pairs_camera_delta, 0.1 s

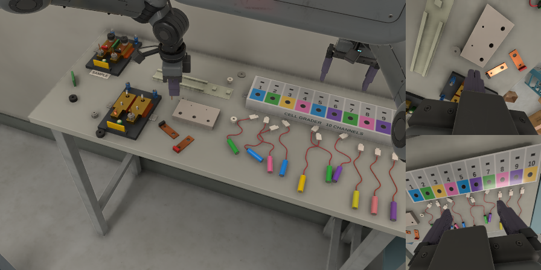R 359 -142 953, -2 64 77, 94 27 -19, 94. L -80 -124 1050, -2 63 77, 1 77 -63, 0. Base. Camera 819, 2 -64 -77

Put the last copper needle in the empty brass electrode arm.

R: position x=+0 y=+0 z=+0 rotation rx=+0.0 ry=+0.1 rz=+0.0 | L: position x=-51 y=-3 z=-20 rotation rx=-0.2 ry=+0.0 rz=+0.0 grip=-1 | base forward=+0 left=+0 turn_left=+0.0
